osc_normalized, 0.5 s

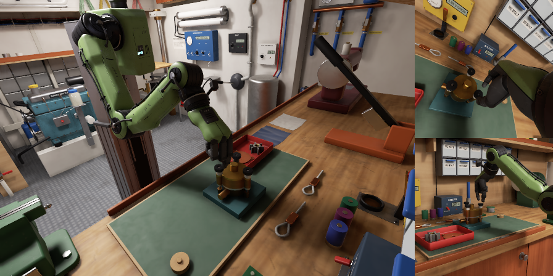R 591 -309 1046, 0 -1 -100, 86 -51 1, 17, tips 15 24 125, 15 69 126, 6 44 74, -10 40 66. Camera 772 -700 1347, -41 77 -48, 90 44 -6

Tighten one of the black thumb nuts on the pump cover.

[-0.001, -0.001, 0.007, 0.000, 0.000, 0.000, 0.26, -0.001, -0.087, 0.013, 0.013, 0.111, 0.013, -0.006, 0.006, 0.133, 0.000, 0.000, 0.000]
